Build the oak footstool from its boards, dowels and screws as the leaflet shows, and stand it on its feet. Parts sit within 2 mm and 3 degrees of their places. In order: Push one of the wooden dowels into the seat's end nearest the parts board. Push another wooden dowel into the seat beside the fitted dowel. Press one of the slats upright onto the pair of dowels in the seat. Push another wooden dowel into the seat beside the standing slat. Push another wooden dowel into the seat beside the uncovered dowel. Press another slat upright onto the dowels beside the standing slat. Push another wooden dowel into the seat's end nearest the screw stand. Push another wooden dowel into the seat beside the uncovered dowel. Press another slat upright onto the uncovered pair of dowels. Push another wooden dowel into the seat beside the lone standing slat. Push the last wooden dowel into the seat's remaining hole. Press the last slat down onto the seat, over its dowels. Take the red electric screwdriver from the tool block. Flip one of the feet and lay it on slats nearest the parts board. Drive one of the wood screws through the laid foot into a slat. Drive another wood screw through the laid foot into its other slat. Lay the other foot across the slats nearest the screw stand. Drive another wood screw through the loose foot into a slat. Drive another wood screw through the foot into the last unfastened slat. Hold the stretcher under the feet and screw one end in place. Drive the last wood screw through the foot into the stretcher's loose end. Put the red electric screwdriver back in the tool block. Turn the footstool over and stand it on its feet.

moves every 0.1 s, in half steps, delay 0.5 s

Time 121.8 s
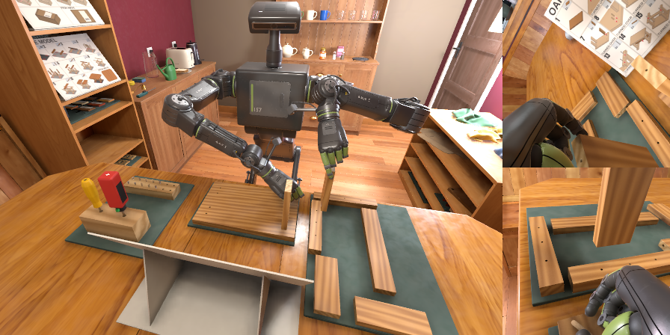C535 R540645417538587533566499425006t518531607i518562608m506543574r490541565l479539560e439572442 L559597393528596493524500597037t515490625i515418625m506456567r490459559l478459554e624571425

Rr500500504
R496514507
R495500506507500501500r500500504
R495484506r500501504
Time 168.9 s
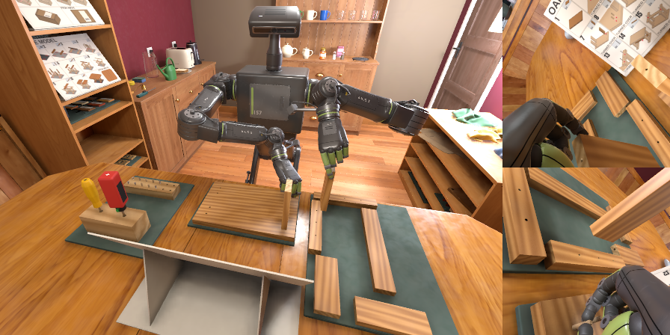C535 R535644414491598480553488416000t518538606i519554608m506544565r490542558l478541553e450582439 L559597393528596493524500597037t516490625i515418626m506456567r490459559l478459554e624573424

hold
Rt501503499i501495497
Rt500501500i500498499
Rt500499500i500501500
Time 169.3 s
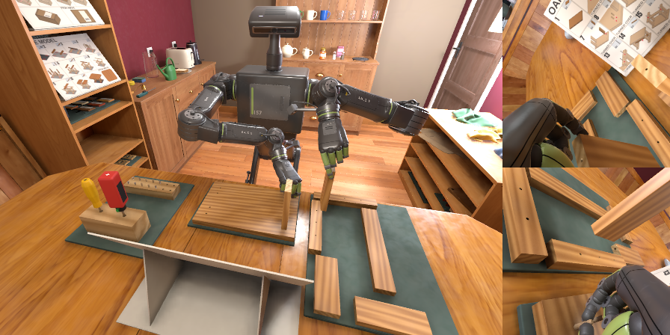C535 R535645415491598480553488416000t517538605i519554608m506545563r490543556l478542551e450583439 L559597393528596493524500597037t516490625i515418626m506456567r490458559l478459554e624573424

Rt500496500i500503500
Rt500494502i500506500m500500501r500500501
Rt500495501i499507499m500499505r500499502l500499501
Rm500500506r500498506l501498505
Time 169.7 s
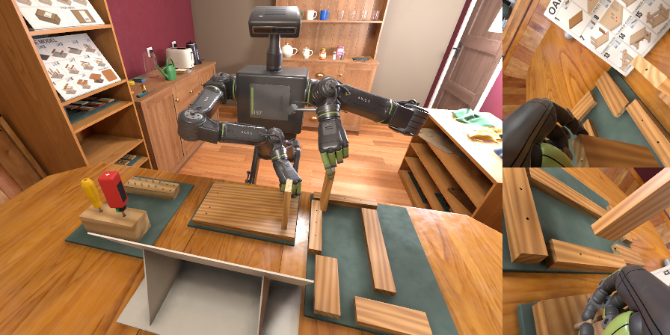C535 R535645415491598480553488416000t517538605i520554608m506545563r490543556l478542551e450583439 L559597393528596493524500597037t516490625i515418626m506456567r490459559l478459554e624573424

Ri499501500m500500506r500499504l501499504
R499492501503500500500m500500505r500497504l501498504e501486499 Lt499494499
R500472500514502502500m500499504r500498504l501498503
R500458503527502506500m500500502
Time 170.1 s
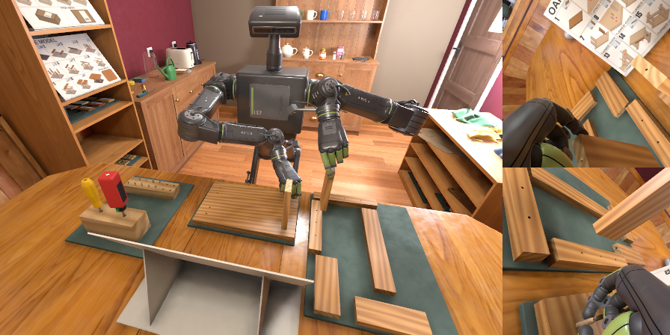C535 R535645415491598481553488416004t517534606i519560608m506545564r490543556l478542551e450583439 L559597393528596493524500597037t516490625i515418626m506456567r490459559l478459554e624573424

R493466516531504507500m500500502l500500502
R485484525529504508500r500501501
R488500519517502505500r500501501
R496506507m500499501r500501501l500501501
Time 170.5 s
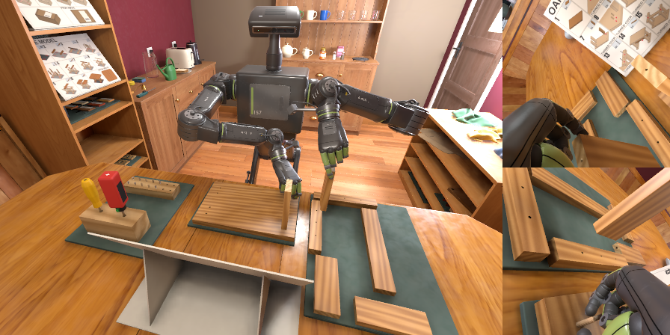C535 R535644415491598483553490416006t517532606i518562608m506545571r490540562l479539556e450580439 L559597393528596493524500597037t516489624i515418626m506456567r490458559l478459554e624572424

R499508504
R499510504
R499514504
R497516506
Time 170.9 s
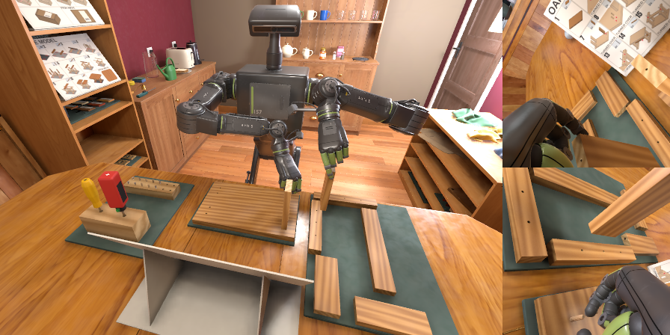C535 R533639419485599504551511415006t517532606i518562608m506544574r490540565l479538558e450575438 L559597393528596493524500597037t515489624i515418626m506456567r490458559l478459554e624572424

R496518507
R495518506
Ri499501502
hold
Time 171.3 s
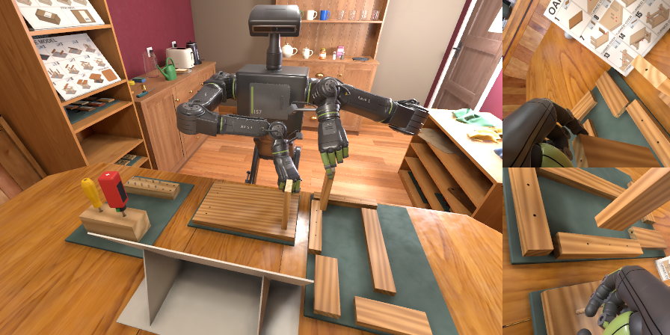C535 R533641419485599505551512415005t517532606i518561607m506543574r490540566l478539559e450577439 L559597393528596493524500597037t515489624i515418626m506456567r490458559l478459554e624572424

Ri499502503
Ri499502504
R495506506t500492500i498511504 Lt501491500i500508499
R495480506t498481504i496527506 Lt501485499i501515498m500499499l500500499
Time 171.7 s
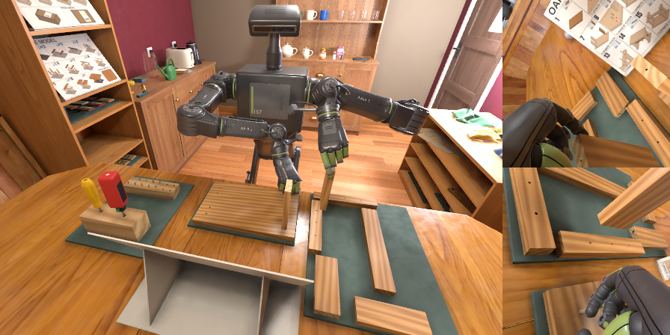C535 R533643419486599504551511415005t517532606i518561606m506543574r490540566l478539559e450578439 L559597393528596493524500597037t515489624i515418626m506456567r490458559l478459554e624572424

R490448505501500499500t498481511i496538515e489462500 Lt502479498i502520497m500499498r500499498
R477422501503498491500t497482514i498529512 Li502520497m500499498l500499498
R462412505505494483500t498490510i501505507 Lt501478497i502521496m500500498r500499498
R441412508506492473500t498495504i501492502 Lm500500498r499499498
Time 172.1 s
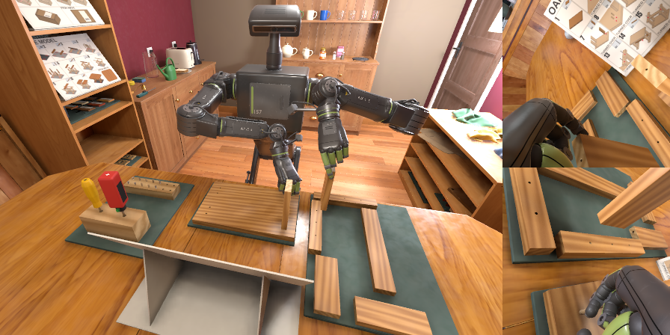C535 R533643419486599504551511415005t517532606i518561606m506543574r490540566l478539559e450578439 L559597393528596493524500597037t515489624i515418626m506456567r490458559l478459554e624572424

R428418507507492469500i500492501 L495498506l500500499
R424420505507492466500t500499500i500496500 L492498512e499492499
R425422507507492466500 L487498520e494484495
R427422508509492467500t501499500 L477500530
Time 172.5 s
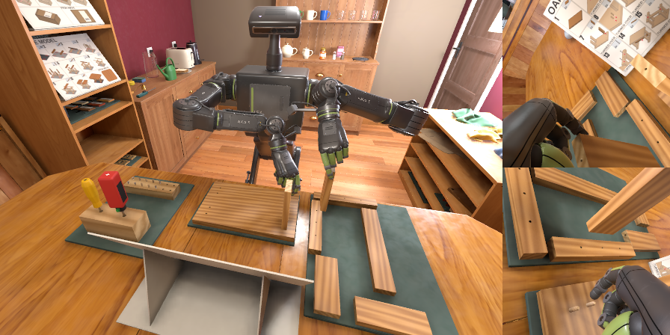C535 R530631420490599506552510415047t515509619i514598621m506543574r490540566l478539559e441570441 L559597393528596493524500597036t516488624i515419625m506455565r490458558l478459552e624573424

R428424507509492467500t501500500e455504548 L466502539e473472483
R438436505508494471500e444510568 L452504545e458460474
R449450504505494474500 L444504549e445452471
R473472502 L438508546e435452470
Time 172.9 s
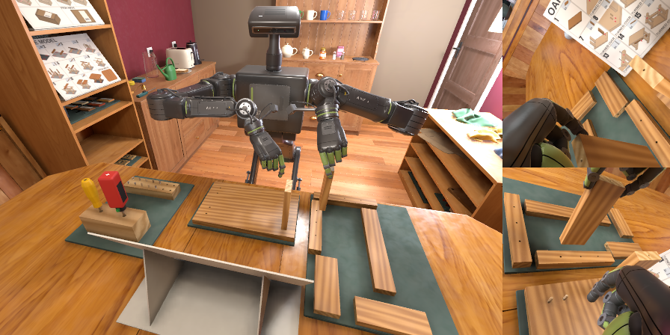C535 R515613421513599511559501419045t514506621i515589623m506543574r490540566l478539559e417569457 L558597394528596493524500597036t516489624i515419625m506455563r490457556l478458551e623571424

R493492502 L439510539e431452474
R501498501 L447508530e437460479
L460506520e450466489
L471506514e464474494
